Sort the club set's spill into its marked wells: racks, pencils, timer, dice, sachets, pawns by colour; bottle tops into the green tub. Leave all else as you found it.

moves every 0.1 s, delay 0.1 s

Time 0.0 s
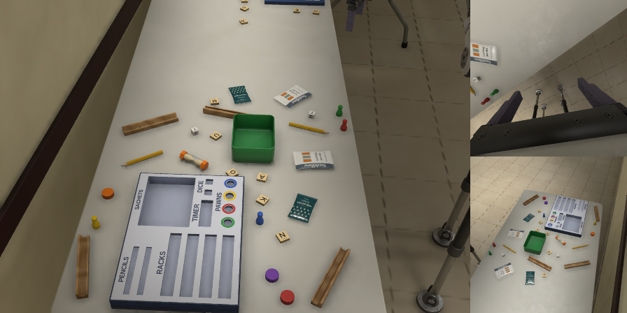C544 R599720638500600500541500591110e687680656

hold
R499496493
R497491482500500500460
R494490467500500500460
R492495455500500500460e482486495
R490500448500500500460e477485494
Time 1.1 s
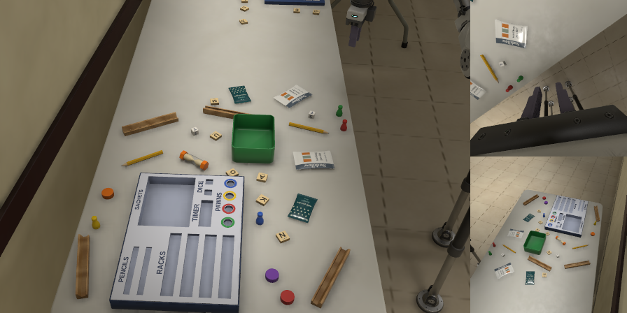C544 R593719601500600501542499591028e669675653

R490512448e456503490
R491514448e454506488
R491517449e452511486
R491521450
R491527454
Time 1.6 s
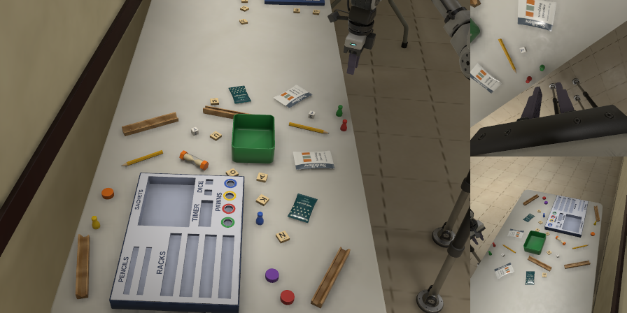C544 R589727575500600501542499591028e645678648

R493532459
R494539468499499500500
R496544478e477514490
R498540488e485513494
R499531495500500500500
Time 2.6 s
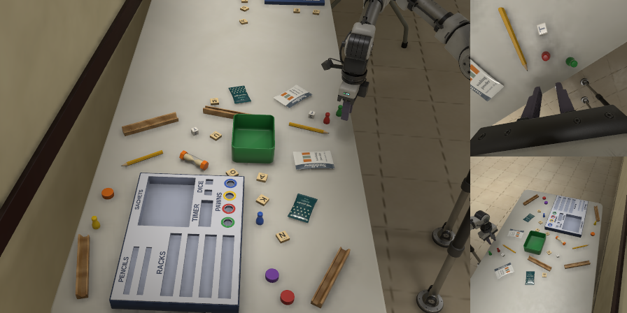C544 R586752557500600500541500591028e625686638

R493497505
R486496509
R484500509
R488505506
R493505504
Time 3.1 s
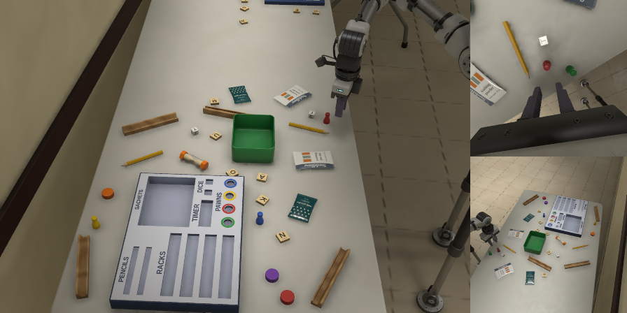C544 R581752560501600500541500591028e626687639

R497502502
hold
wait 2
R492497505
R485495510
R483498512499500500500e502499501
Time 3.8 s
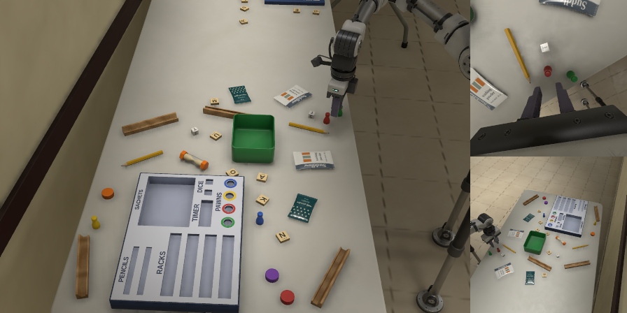C544 R578752562500600500541500591028e625688639

R487504510e501501501
R493505506e500501500
Re499503500
hold
hold
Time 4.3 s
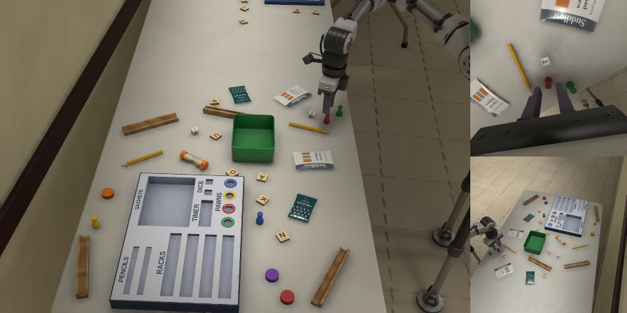C544 R573753565500600499541500591028e626688640

hold
R500508499
R500516499
R500519499
R500516500
R500510500
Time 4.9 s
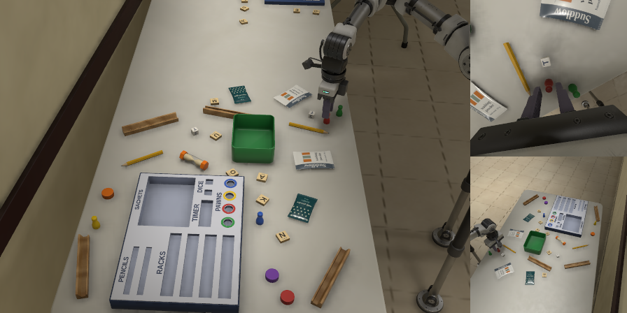C544 R573758565500600499541500591028e625691640

R500506500
R500502500
hold
R500500500500500500471
hold
hold
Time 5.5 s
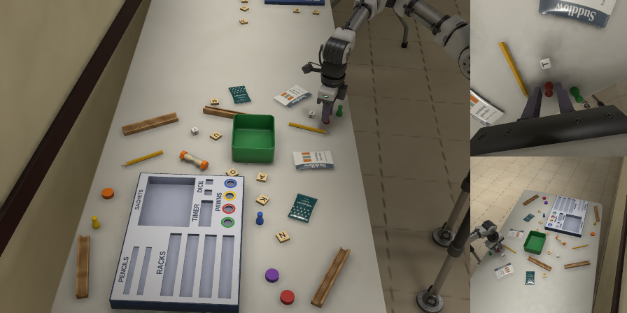C544 R573761565500600499541500591028e624693640

hold
hold
hold
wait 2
R500489500
R500478500e504486499
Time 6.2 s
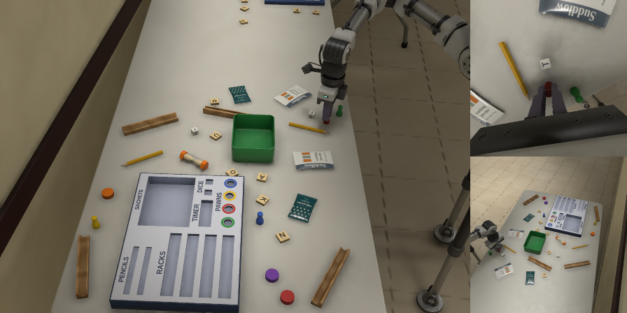C544 R573761565500600499541500591012e624693640

R500472501
R500474500
R500483500
hold
hold
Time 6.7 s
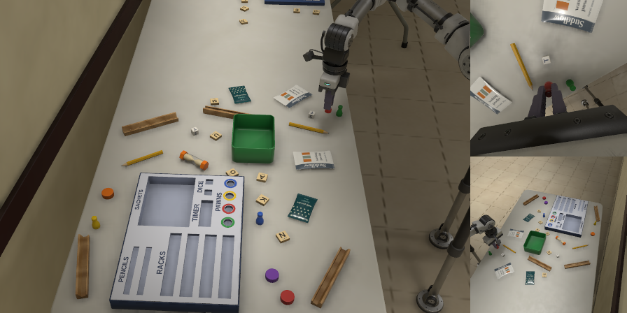C544 R573749565500600499541500591012e626687639

hold
B501502504
B504507515
B509515531
B513523547
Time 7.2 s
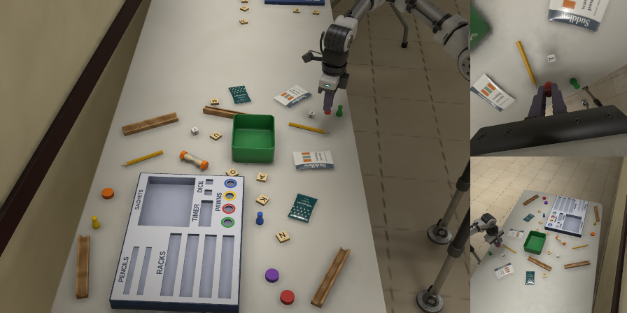C544 R572749560500600499538501592012e624687637

B516530560
B518534568
B519536572
B519535570
B517531564
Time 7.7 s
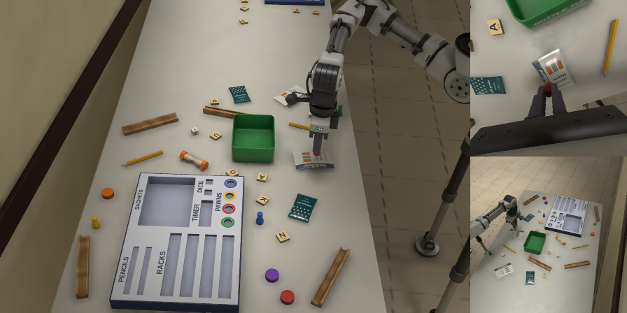C544 R559749512501600500517500599012e594687601

B514526554
B510519540
B506511523
hold
hold
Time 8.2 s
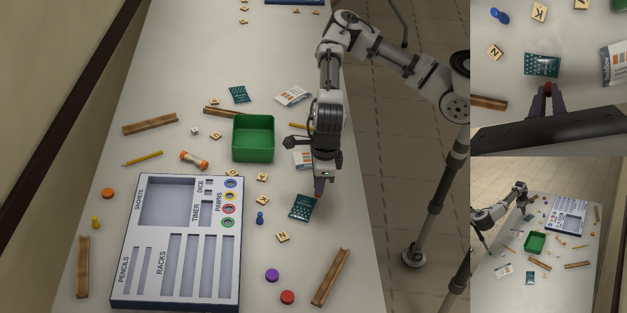C544 R556749478501600500502500600012e576687568

hold
hold
hold
R493490499
R484482497
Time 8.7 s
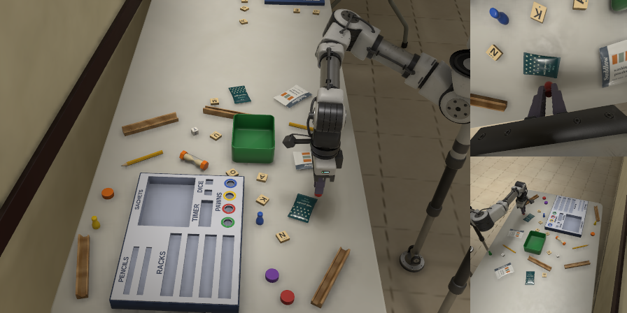C544 R556749479501600500502500600012e576687568

R469481494
R457488493e491499481
R449494491e488502476
R447497491e487504474
R446499491e487506472
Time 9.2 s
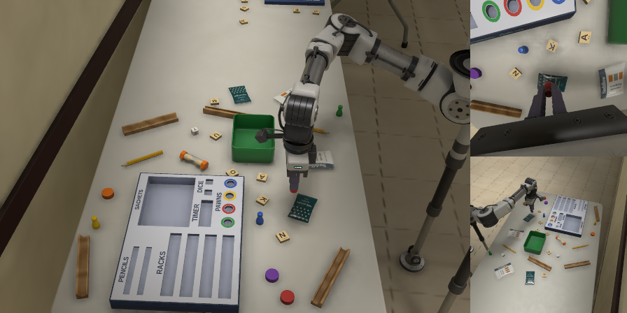C544 R537742476501600500502500600012e573686561

R446501491e488508471
R447503491e488508467
R448506491
R450510491
R456514492
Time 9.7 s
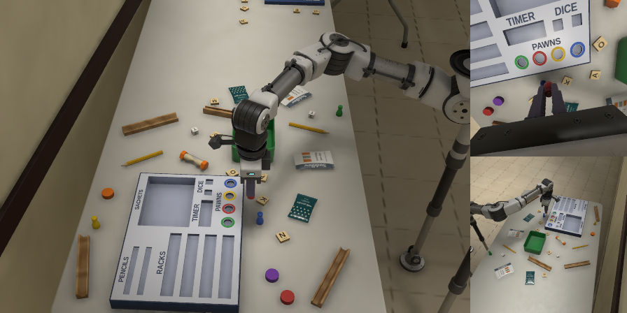C544 R511743471501600500502500600012e566691544

R470516494
R484517497
R493512499
hold
hold
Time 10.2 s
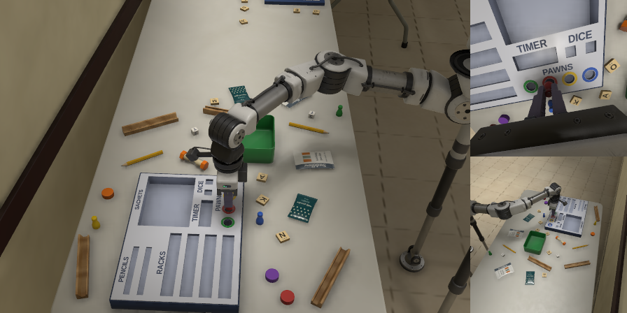C544 R500750469501600500502500600012e563697533

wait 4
R500502501
R499504502
R499505502
R500505501
R500506501e501498502
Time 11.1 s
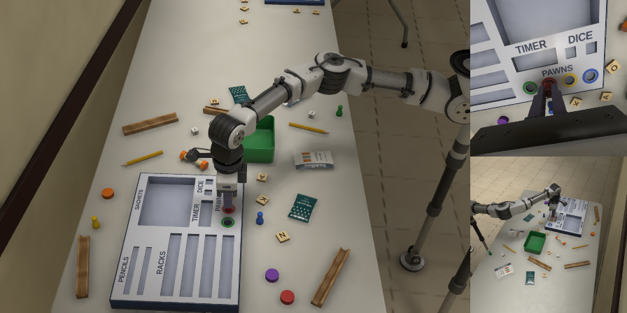C544 R500751469500600500502500600012e563698533

R500506501e501498502
R500504500e500500500
hold
hold
R500500500
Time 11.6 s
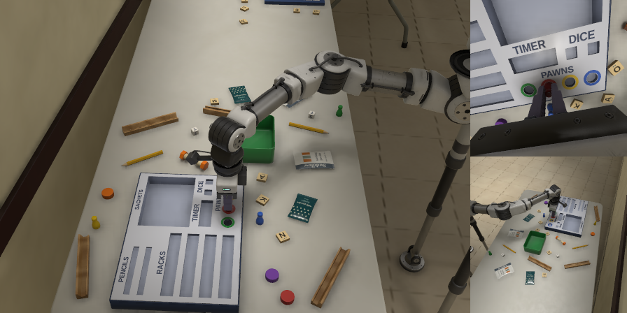C544 R500753469500600500502500600012e563698534

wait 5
R500500501
hold
hold
hold
R500500500500500500510
R500500500500500500509
hold
hold
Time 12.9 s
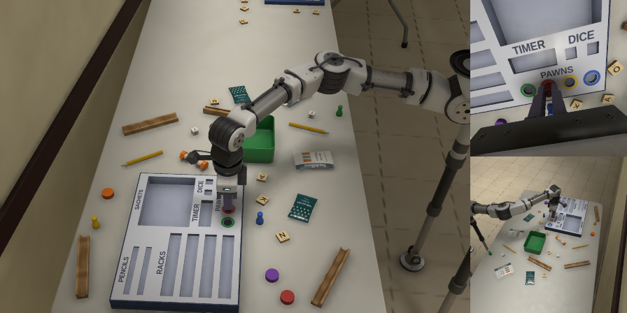C544 R500754470500600500502500600012e563698534

hold
hold
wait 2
R501487500
R505476499500500501506
R521475495
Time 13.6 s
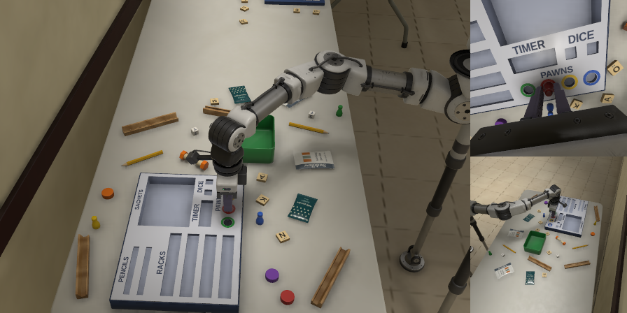C544 R500752470501600500502500600021e564697534

R537486492e506487522
R544500491e505492523
R541511492e504497519
R528518494
R515518497
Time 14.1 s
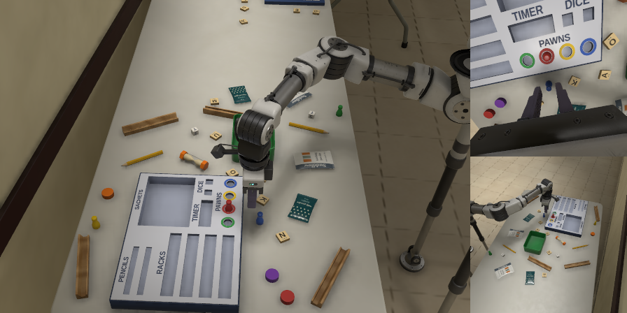C544 R516747466499600500502500600027e566692543

R505512499
hold
hold
hold
hold
R500509500
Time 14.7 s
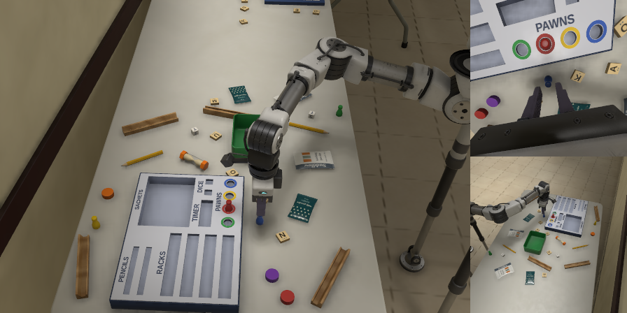C544 R520752466500600500502500600027e566694545

R499517500
R499520500
R500516499
R500510500
R500506500
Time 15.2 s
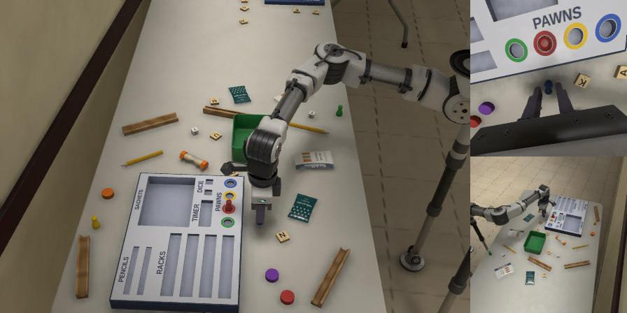C544 R520759466500600500502500600027e565698545

hold
hold
R500500500500499500472
hold
hold
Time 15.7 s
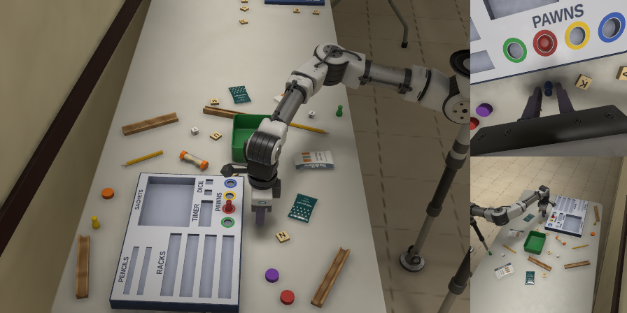C544 R520760466500600500502500600027e565699545

hold
hold
hold
hold
hold
R499486502e502490501
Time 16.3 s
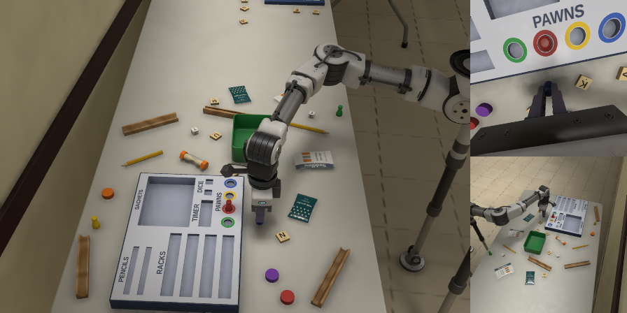C544 R519760466500600500502500600012e565699545

R496473505e503484501
R489464516e505482506
R481468527e505487510
R473476538e505491513
R471486541e504497513
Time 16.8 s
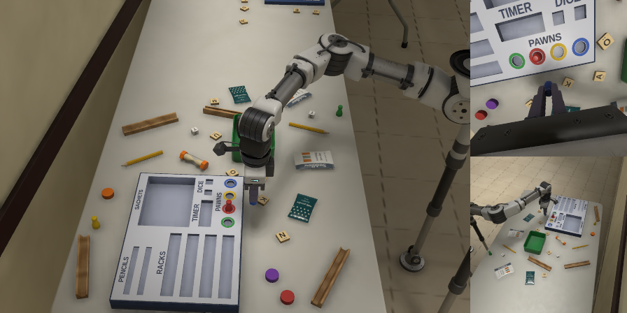C544 R514747473500600500502500600012e567693547

R471497542e503501512
R473505537
R481512526
R490515514
R496511506
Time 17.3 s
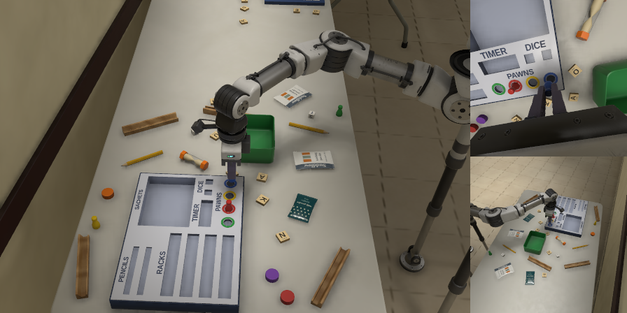C544 R501748490500600500501500600012e568694552

hold
hold
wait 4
R501502499
R501505499
R500506500
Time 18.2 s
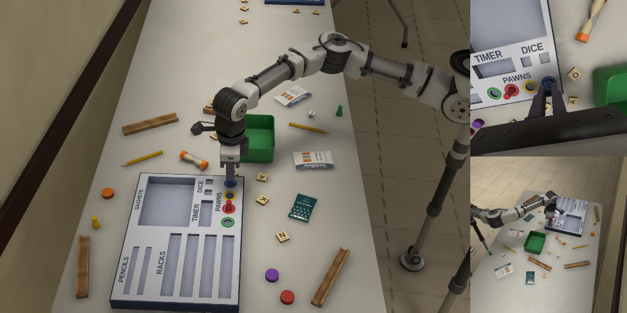C544 R501750491500600500501500600012e568695553

R500506501
R500506500
R500507500
hold
R500502500
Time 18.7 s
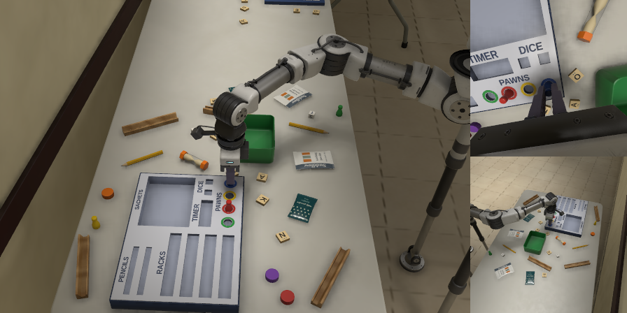C544 R501754491500600500502500600012e567697553

hold
hold
R500500500500500500510
R500500500500500500509
hold
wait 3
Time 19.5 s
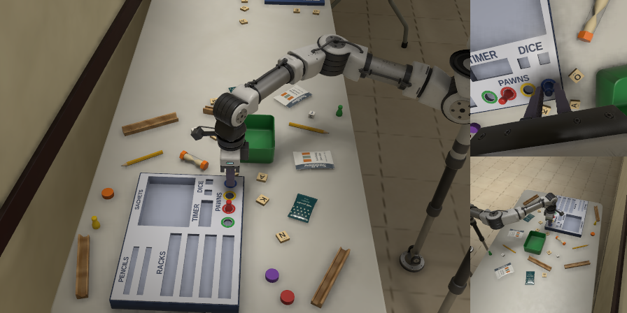C544 R501754491500600500502500600021e567697554

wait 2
R501485501
R504472504500500500507e504484503
R517469516e511481520
R530479529e520484539
R538488538e527488550
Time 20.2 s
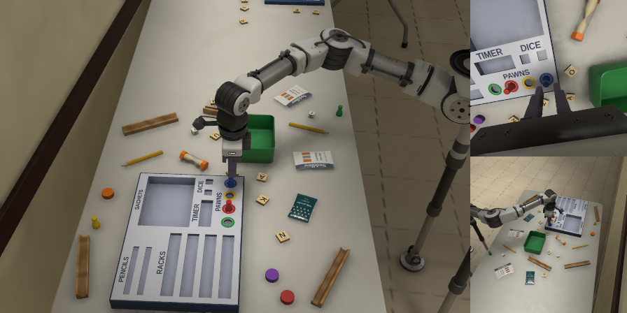C544 R504746494499600500501500600021e569693557

R541493540e530491550
R543497540e533493548
R543499540
R542500540
R542501541
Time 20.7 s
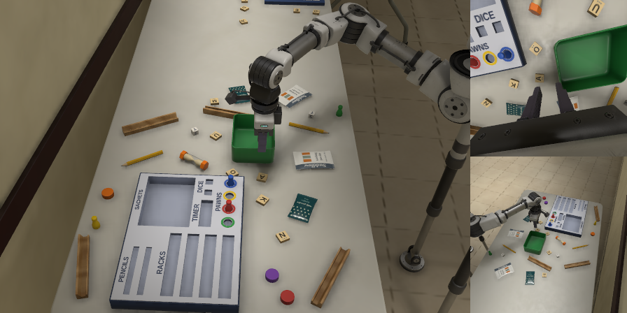C544 R523742514499600500502500600028e585688581

R542502541e543499538
R542502540e546500536
R542502540e548501533
R542503540e550504530
R542504540e553504527
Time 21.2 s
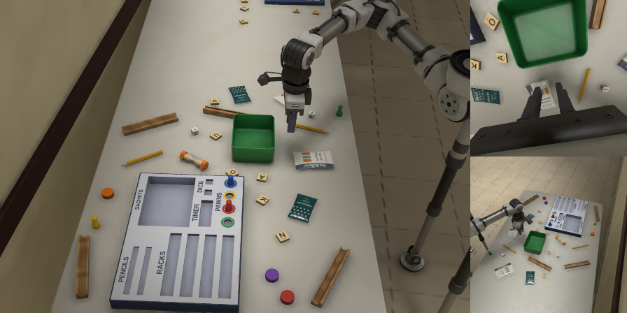C544 R544742534499600500502500600028e607688601

R542504540
R542504540
R542505540
R541506540500500499500
R540508539e560510508
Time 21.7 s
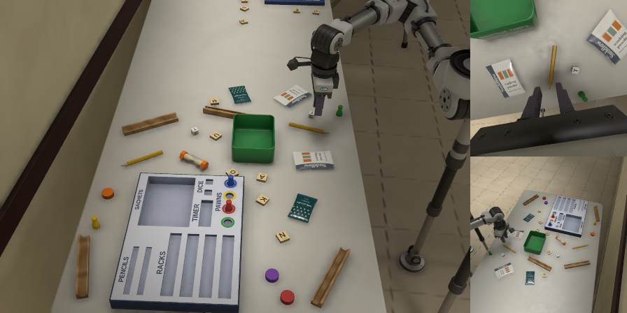C544 R565744555499600500502500600028e635693613

R539510537
R536512534
R526515525
R515516515
R506511506
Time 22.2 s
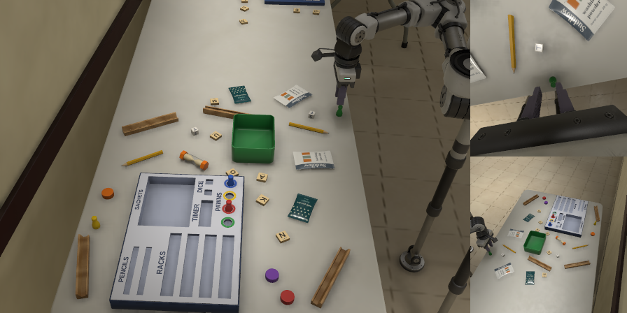C544 R583750573500600500502500600028e663700615

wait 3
R500500500
hold
hold
R499508500
R499516500
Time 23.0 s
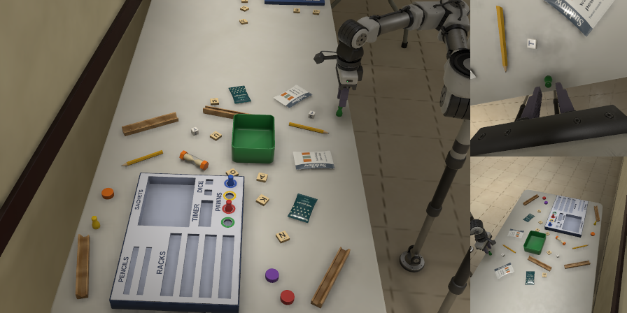C544 R585753574500600500502500600028e666701615

R499519499e500506501
R500515499
R500510500
R500506501
hold
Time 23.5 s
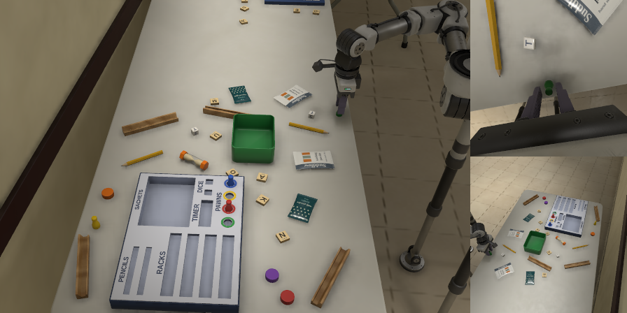C544 R584760574500600500502500600028e665704615

R500500500
R500500500500500500471
hold
R500500500
hold
hold
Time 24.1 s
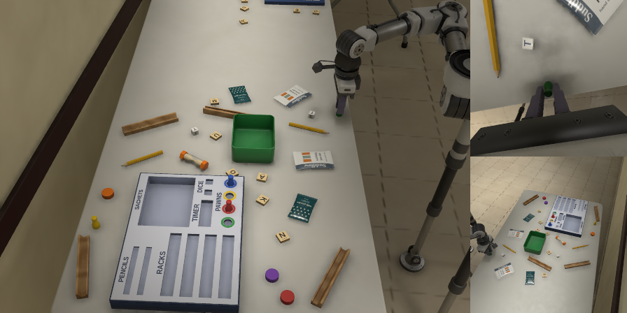C544 R584761574500600500502500600013e665705616

hold
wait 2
R497486496
R492473490
R482470477
R473476464e451479500
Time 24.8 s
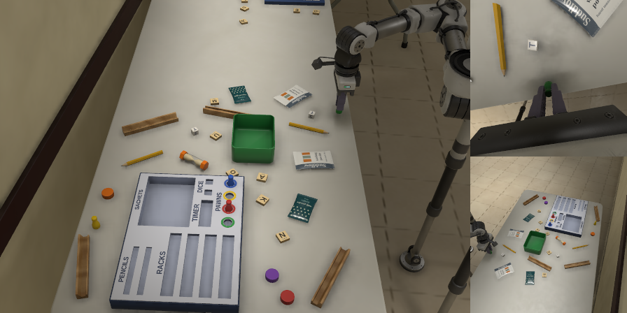C544 R583755573500600500502500600012e663702616

R467482456e440479497
R465485454e437481492
R465489453e438485488
R465490453e440486484
R465491453e441488480
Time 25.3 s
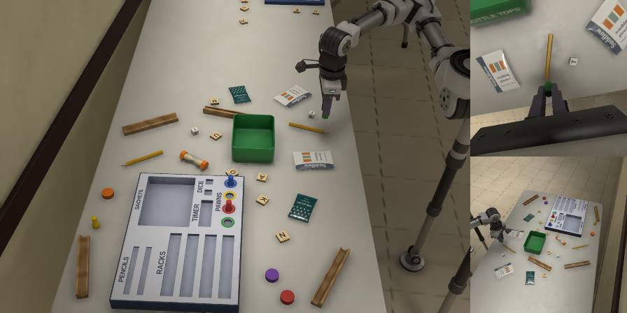C544 R568746551500600500502500600012e634692613

R464492454e443489476
R464493453e445491472
R464493453e448492468
R465494453e451494466
R465494454e454495463
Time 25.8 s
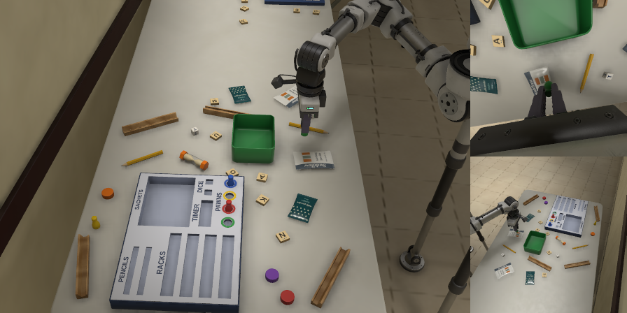C544 R550742527501600500502500600012e605687599

R464495453e456497460
R464495453e459498457
R464496453e462499455
R464496454e466500454
R464497453e469500451
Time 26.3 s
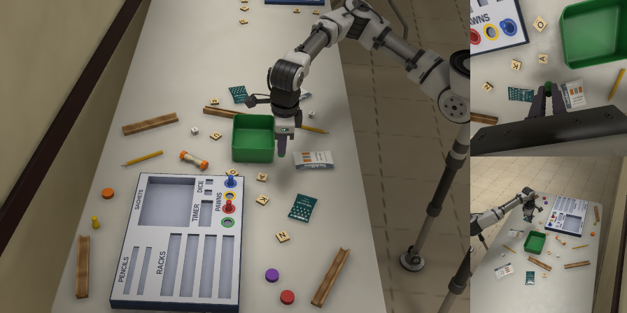C544 R532739503501600500502500600012e583685578

R464498453
R464499453
R464501454
R463504454e481508441
R464507454e485509438
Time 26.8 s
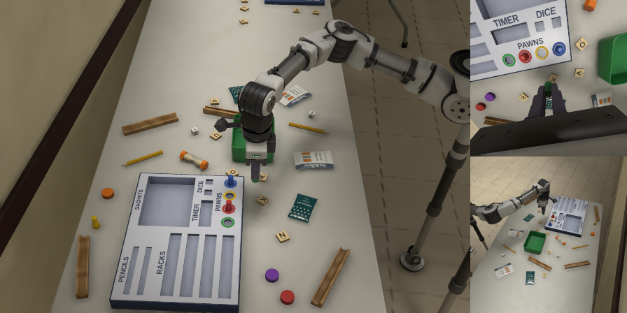C544 R515738478501600500502500600012e569687551

R467514458e489513441
R472522464e492518447
R481527478e495518467
R490525491e498514488
R496516500
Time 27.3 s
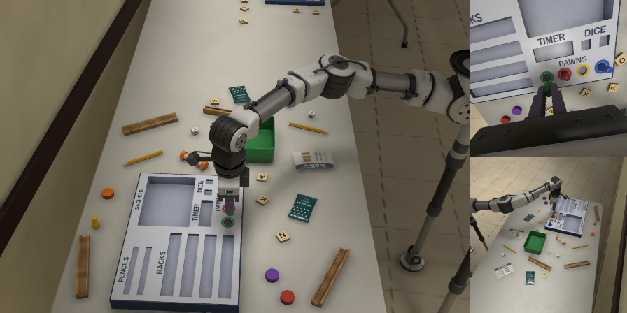C544 R500746458501600500501500600012e564694523

R499506501
hold
hold
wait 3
R500502501
R500504501
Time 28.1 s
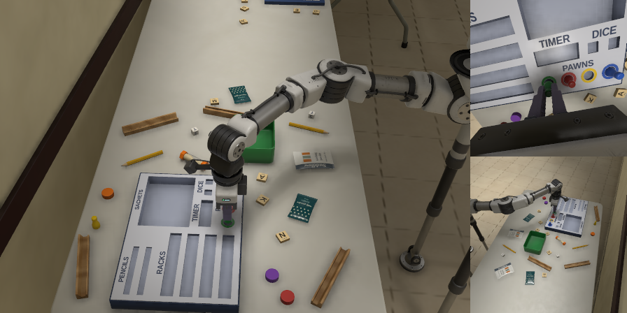C544 R499750458500600500502500600012e563696523

R500506501
R500506500
R500506500
R500506500
R500505500
